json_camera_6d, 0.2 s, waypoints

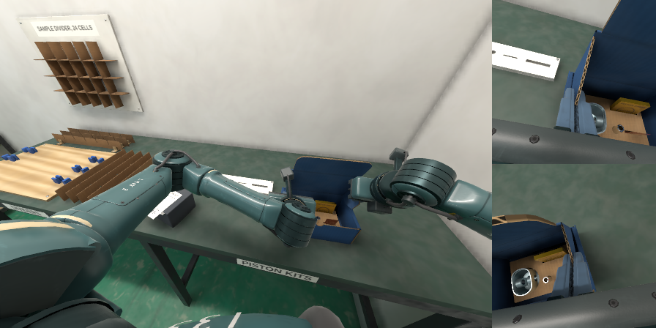R 316 95 461, 16 32 93, 96 16 -22, 2. L 126 98 503, 18 -5 98, 98 11 -17, 3. Base. Head 22 36. Camera 498, 0 -81 -58
{"right": {"position": [0.316, 0.095, 0.461], "rotation": [0.223, -0.933, 0.282, 0.962, 0.164, -0.219], "gripper": 0.002}, "left": {"position": [0.126, 0.098, 0.503], "rotation": [0.103, -0.992, -0.072, 0.979, 0.114, -0.169], "gripper": 0.003}, "base": [0.000, 0.000, 0.000], "head": [0.380, 0.620]}

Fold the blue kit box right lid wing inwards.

{"right": {"position": [0.316, 0.111, 0.462], "rotation": [0.202, -0.965, 0.167, 0.959, 0.160, -0.232], "gripper": 0.000}, "left": {"position": [0.124, 0.111, 0.505], "rotation": [0.061, -0.981, -0.186, 0.980, 0.094, -0.175], "gripper": 0.000}, "base": [0.000, 0.000, 0.000], "head": [0.377, 0.619]}
